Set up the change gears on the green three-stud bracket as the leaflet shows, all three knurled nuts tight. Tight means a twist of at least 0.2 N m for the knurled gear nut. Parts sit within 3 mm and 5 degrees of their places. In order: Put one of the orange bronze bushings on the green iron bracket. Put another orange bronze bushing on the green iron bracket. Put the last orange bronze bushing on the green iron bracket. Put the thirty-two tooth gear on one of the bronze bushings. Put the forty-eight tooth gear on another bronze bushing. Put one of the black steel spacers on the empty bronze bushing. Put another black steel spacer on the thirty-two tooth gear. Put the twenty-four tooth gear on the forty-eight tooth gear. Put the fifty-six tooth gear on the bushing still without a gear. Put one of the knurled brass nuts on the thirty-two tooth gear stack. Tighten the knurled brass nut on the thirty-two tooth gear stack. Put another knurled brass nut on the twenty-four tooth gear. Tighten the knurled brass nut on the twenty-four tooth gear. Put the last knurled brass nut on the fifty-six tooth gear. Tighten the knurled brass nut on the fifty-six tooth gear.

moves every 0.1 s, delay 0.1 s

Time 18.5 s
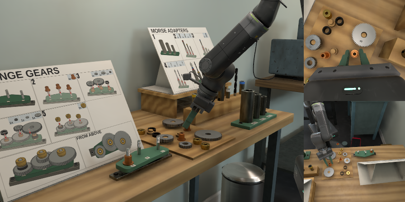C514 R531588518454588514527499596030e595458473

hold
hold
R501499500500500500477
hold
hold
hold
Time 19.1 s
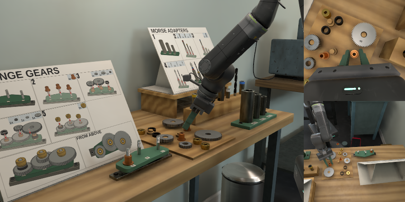C514 R531588519454588513527499596020e594459474

hold
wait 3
R501494499
R500488498500499500500
R498479495500497500500
R495472489500495500500
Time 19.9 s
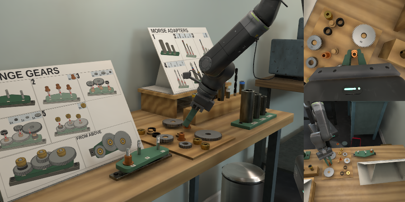C514 R531585518454588513526500597018e596458473

R488471477500492500500
R481476466500490500500
R477482459500489500500
R475487456499488501500
R475491455499488501500
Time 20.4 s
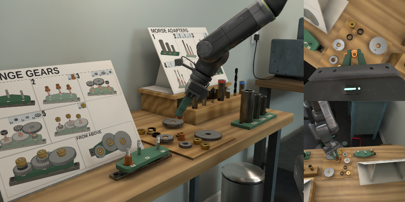C514 R521572502453588505509499600018e603454464

R475493454500488500500
R474494454500488500500
R474494455499488501500
R475493455499488501500
R475493455499489500500
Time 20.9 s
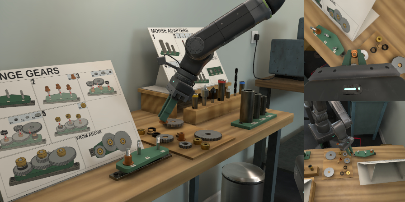C514 R507569477452588494486499599018e599454457

R476494456499489500500
R477494458499489501500
R480496463500490501500
R483501469500491500500
R488507478499493500500
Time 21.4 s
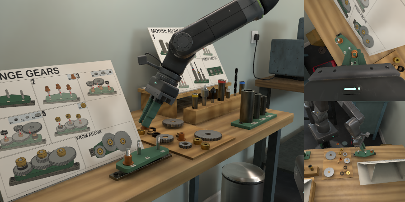C514 R494567455455588485467499594018e593457450

R493511486499496501500
R497510494500498501500
R500507499500499500500
hold
R501500500
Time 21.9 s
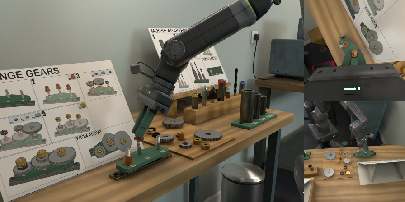C514 R490572449456588481461500592018e587460448

hold
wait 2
R502499501
R502500501
R501501502
R501503502
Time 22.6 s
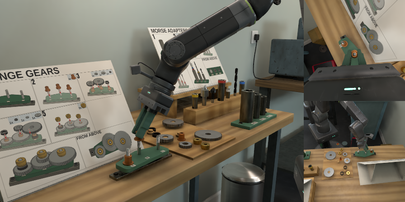C514 R491572450456588481461500592018e586460448

R501504501
R501504500
R501505500
R501505500
R502505500
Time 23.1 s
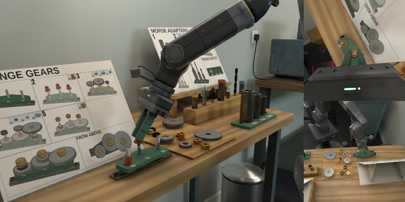C514 R490574450455588481461500592018e585460449

R502504500
R501504501
R501504501
R501504501
R501505501
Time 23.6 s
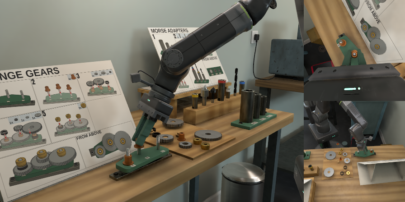C514 R490577450455588481461500592018e583461449

R501499500
hold
hold
hold
hold
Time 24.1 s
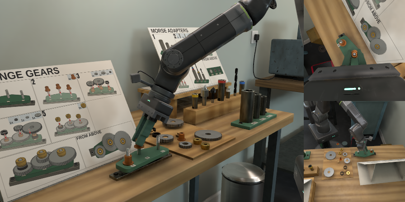C514 R490577450456588481461500592018e583462448

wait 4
R501500500
R501503500
R502505501
R502505501
R501504500
R501505500
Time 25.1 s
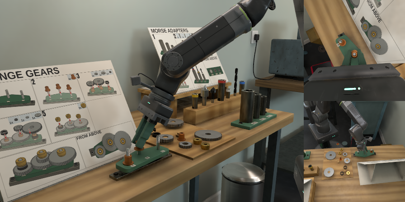C514 R490579450455587481461500592018e582462448

R501505500
R501504500
R501504501
R501504501
hold
